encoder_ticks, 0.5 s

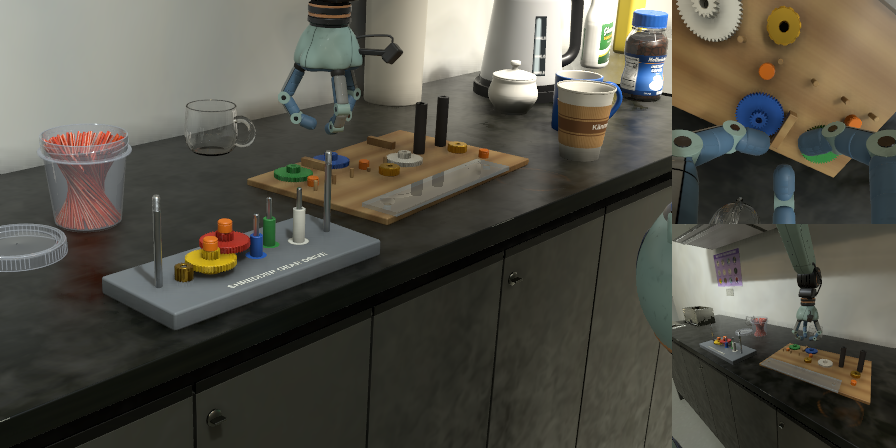R joints -9 43 82 -1 47 -90, 560 93 68, 0 1 -100, -16 99 1, 26, tips 0 -21 133, 18 11 133, -18 10 132. Torso joints 274. Base. Camera -505 1048 447, 69 -64 -34, -67 -74 3
1946,2535,2985,2035,2580,1028,26,0,-21,133,18,11,133,-18,10,132,274,0,0,2048

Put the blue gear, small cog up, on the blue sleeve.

1973,2574,2949,2038,2576,1008,26,0,-22,132,18,10,132,-18,11,132,274,0,0,2048
